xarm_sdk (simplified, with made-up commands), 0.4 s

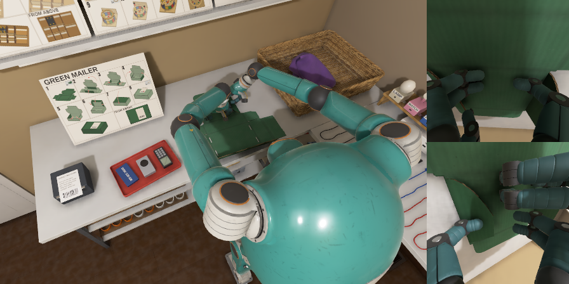R 642 -39 30, 19 47 -86, -7 88 46, 47, tips 0 -33 131, 12 31 131, -12 31 131. L 597 25 2, 25 -4 -97, 3 100 -3, 44, tips 0 32 127, 12 -28 127, -12 -30 130. Base. Camera -119 346 936, 52 -22 -83, -37 -93 2
right.set_servo_cartesian([641.8, -39.4, 30.3, 151.8, 11.6, 178.1])
right.set_gripper_position(314)
right.move_thumb(0.0, -32.6, 130.6)
right.move_index(11.5, 31.2, 130.9)
right.move_middle(-11.5, 31.0, 130.5)
left.set_servo_cartesian([596.9, 25.1, 1.9, -178.0, 14.7, 179.0])
left.set_gripper_position(297)
left.move_thumb(0.0, 32.2, 127.2)
left.move_index(11.5, -27.9, 126.9)
left.move_middle(-11.5, -30.2, 130.2)
base.move(0.0, 0.0, 0.0)

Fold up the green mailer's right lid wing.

right.set_servo_cartesian([642.6, -43.6, 29.9, 153.2, 11.6, 178.1])
right.set_gripper_position(272)
right.move_thumb(0.0, -29.3, 130.2)
right.move_index(11.5, 27.2, 130.9)
right.move_middle(-11.5, 27.0, 130.5)
left.set_servo_cartesian([594.7, 24.5, -3.1, -177.7, 14.4, 178.8])
left.set_gripper_position(304)
left.move_thumb(0.0, 31.4, 129.3)
left.move_index(11.5, -30.6, 130.3)
left.move_middle(-11.5, -30.0, 130.2)
base.move(0.0, 0.1, 0.0)
